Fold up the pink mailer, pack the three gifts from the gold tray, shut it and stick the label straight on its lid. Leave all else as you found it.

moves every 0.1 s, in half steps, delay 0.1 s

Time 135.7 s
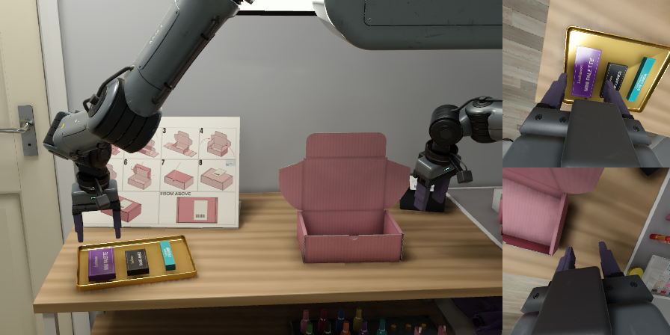C519 R603636576500595531586484549047e658568491 L414649558496599517597500523070e449559481

hold
hold
L502502500500498500500
hold
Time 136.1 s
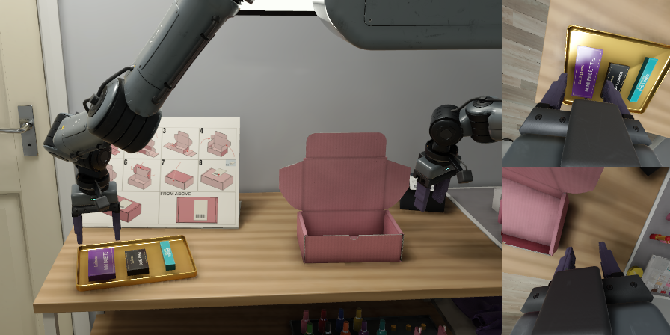C519 R603636576500595531586484549047e658568491 L414649558496598517597500524070e450559481

R500500502
R498500502
R498500502
hold
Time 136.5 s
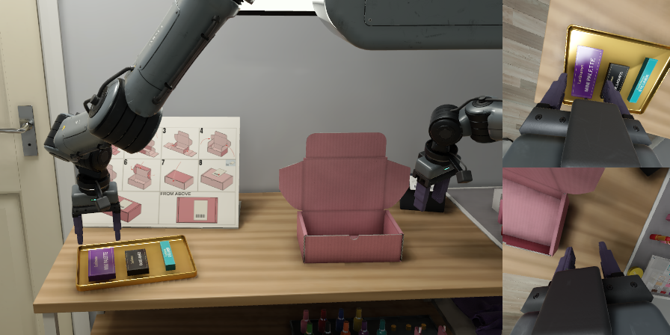C519 R603636577499595531586484549047e657569492 L414649558496598517597500524070e450559481

hold
L500528498
L502558496500498500500
L504564496
L502554498
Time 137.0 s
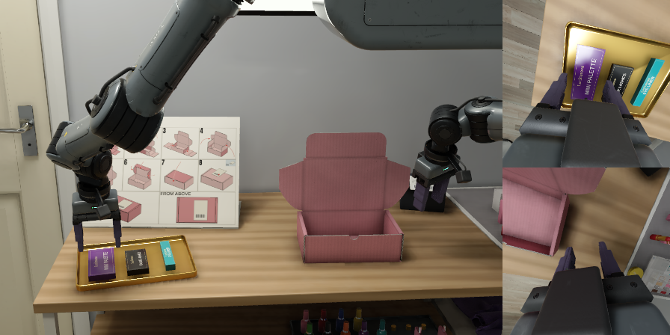C519 R603636577500595531586484549047e657569492 L414657558496599517597500525070e451560484

L498538500
L500524500500500500497
L500512500
hold
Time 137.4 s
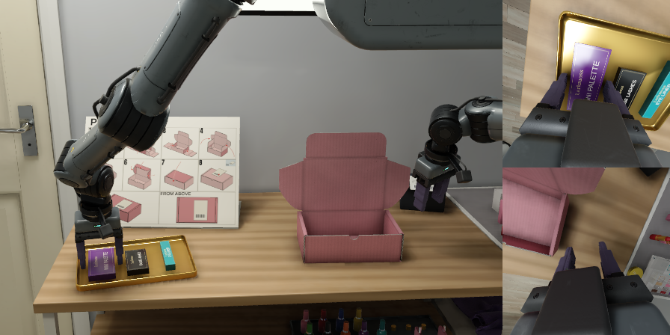C519 R603636577500595531586484549047e657568492 L414665558496599517597500525070e452560488

hold
L500498500500500502497
L500500500
L500500500500500500497
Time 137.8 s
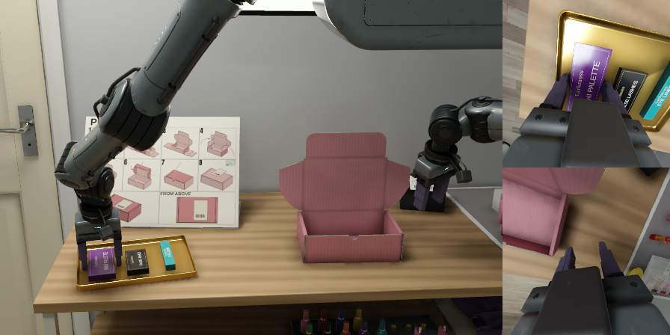C519 R603636577500595531586484549047e657569492 L414665558495598517597500525064e452560487

L500500500
L500500500500500500497
hold
L500500500500500500497
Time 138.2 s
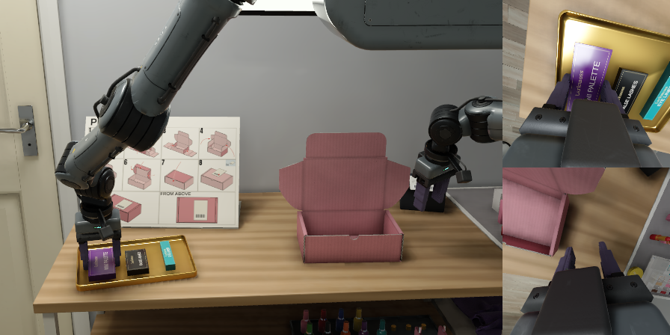C519 R603636577499595531586484549047e657569492 L414665558495598517597500525058e452560487

hold
L500496500
L506472502500502500500
L516448505500506500500
L544442508500516500500
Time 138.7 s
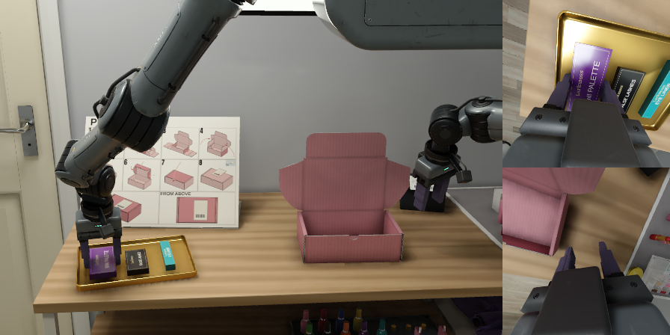C519 R603636577499595531586484549047e657569492 L416659558496598517597500523057e452560483

L577450516500528498500
L605466523500536498500
L617476526500540500500
L625480526500544500500
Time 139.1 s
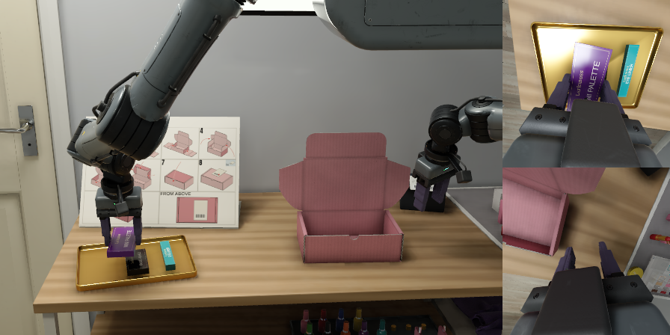C519 R603636577500595531586484549047e657569492 L433651562499598517600500501057e454562478

L625482526500544498500
L623482528500544498500
L623480526500544500500
L623480526500544500500
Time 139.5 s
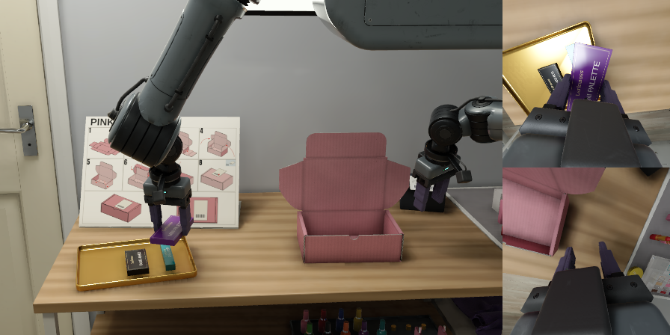C519 R603636577500595531586484549047e657569492 L464646568506598516593501464057e459565481

L623482526500542498500
L623480528500542498500
L625480526500544500500
L623482526500544500500
